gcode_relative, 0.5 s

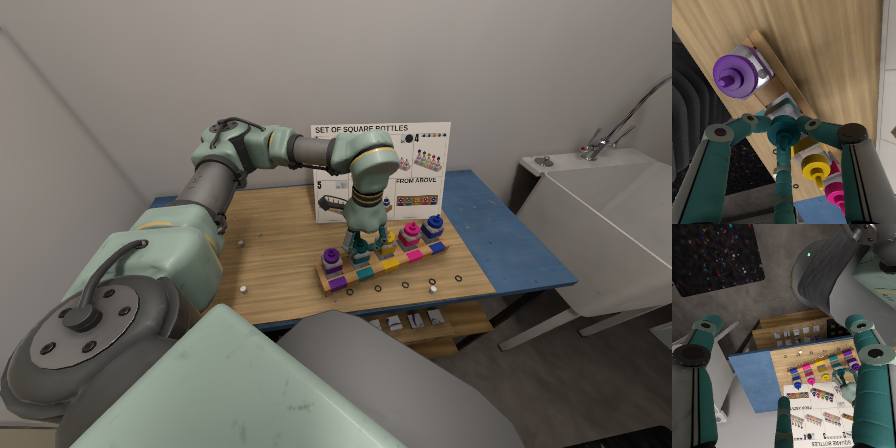R 269 -233 438, 0 0 -100, 0 100 0, 142, tips 0 -82 147, 71 41 147, -71 41 147. L 409 173 120, 0 0 -100, 67 75 0, 32, tips 0 24 145, 21 -12 145, -20 -12 146. Base. Head 32 47. Camera 92 42 559, 57 37 -73, 54 -84 0

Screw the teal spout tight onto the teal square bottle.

T2 G91 G1 X0.0 Y-0.1 Z-0.7 A-0.3 B-0.3 C-45.8 S17.1
T2 M100 (thumb) 0.0 -0.1 0.3
T2 M100 (index) 0.1 0.1 -0.1
T2 M100 (middle) 0.3 0.5 0.0
